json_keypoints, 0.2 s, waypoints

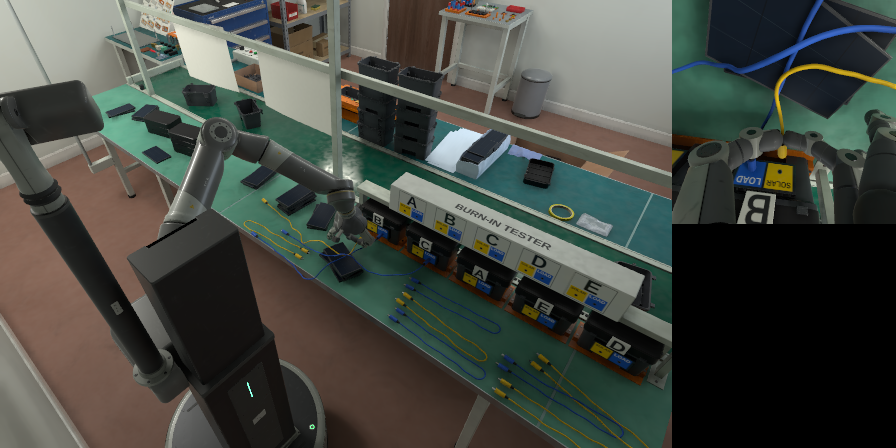R -19 -612 797, -4 -27 -96, 99 9 -7, 0, tips 0 -14 158, 30 109 168, 0 9 160, -30 109 169. Base. Camera -714 204 1868, 52 -53 -68, -73 -68 -3
{"arm": {"points": [-14.0, -579.4, 912.3, -28.8, -612.9, 797.6, -8.9, -611.0, 796.3], "thumb": [0.0, -13.9, 157.8], "index": [30.3, 109.4, 168.4], "middle": [0.0, 8.5, 160.4], "ring": [-30.3, 108.6, 168.6]}, "base": [0.0, 0.0, 0.000]}

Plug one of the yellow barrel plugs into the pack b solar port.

{"arm": {"points": [-13.6, -579.7, 912.6, -28.3, -613.0, 797.8, -8.5, -611.2, 796.5], "thumb": [0.0, -11.5, 156.4], "index": [30.3, 102.9, 171.9], "middle": [0.0, 3.9, 157.7], "ring": [-30.3, 103.0, 172.1]}}
